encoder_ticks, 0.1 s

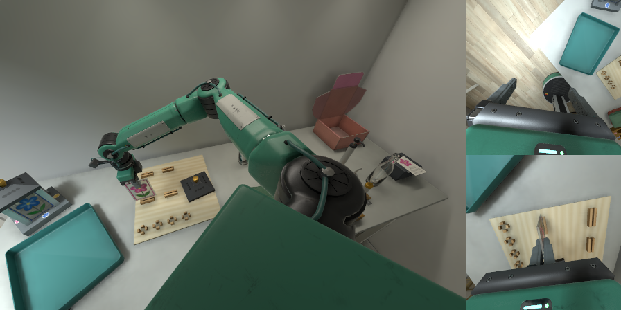R joints 89 34 -109 84 -89 70 -3, 654 -205 138, 0 0 -100, 80 -60 0, 3. L joints 124 56 -110 92 109 -98 34, 591 384 462, 0 0 -100, 0 -100 0, 110. Torso joints 726. Base. Head -57 44. Camera 102 -68 721, 39 -60 -70, -84 -55 0
3060,2440,807,3009,1037,2846,2015,3,3462,2687,792,3095,3286,934,2434,110,726,0,0,2048,1401,2553

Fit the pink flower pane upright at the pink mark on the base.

3101,2471,823,3049,1056,2888,2021,0,3463,2687,792,3096,3286,934,2435,110,727,0,0,2048,1401,2553
